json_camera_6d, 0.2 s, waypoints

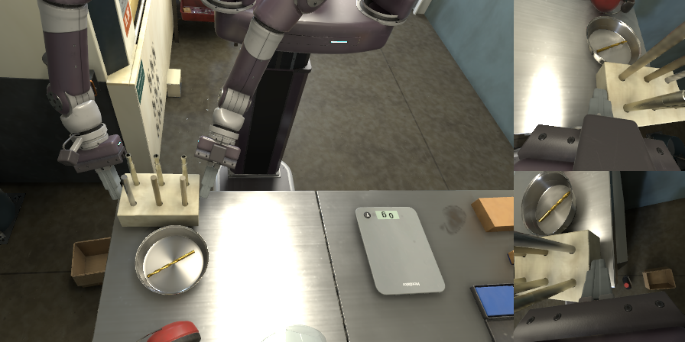R -314 47 743, 19 86 47, -97 23 -2, 0. L -121 48 774, -32 95 8, -94 -30 -18, 0. Camera 730, 13 -57 -81
{"right": {"position": [-0.314, 0.047, 0.743], "rotation": [0.123, 0.451, -0.884, -0.974, 0.227, -0.020], "gripper": 0.000}, "left": {"position": [-0.121, 0.048, 0.774], "rotation": [0.143, 0.133, -0.981, -0.938, -0.299, -0.177], "gripper": 0.000}}

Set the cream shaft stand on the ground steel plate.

{"right": {"position": [-0.304, 0.046, 0.745], "rotation": [0.108, 0.459, -0.882, -0.969, 0.249, 0.011], "gripper": 0.000}, "left": {"position": [-0.130, 0.048, 0.771], "rotation": [0.128, 0.134, -0.983, -0.930, -0.327, -0.166], "gripper": 0.005}}
